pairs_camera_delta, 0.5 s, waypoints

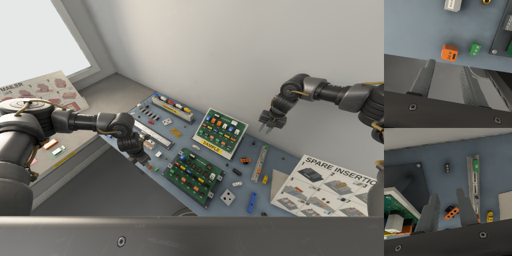R 404 15 721, 0 62 79, 88 38 -29, 27. L -254 185 685, 0 62 78, 79 48 -38, 40. Base. Head 0 52. Camera 738, 0 -62 -79

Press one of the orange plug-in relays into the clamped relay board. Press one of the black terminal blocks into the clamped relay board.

R: position x=+5 y=+64 z=+97 rotation rx=+0.2 ry=+4.6 rz=+6.0 | L: position x=+5 y=+30 z=+46 rotation rx=+0.1 ry=+0.1 rz=+0.0 | base forward=+0 left=+0 turn_left=+0.0
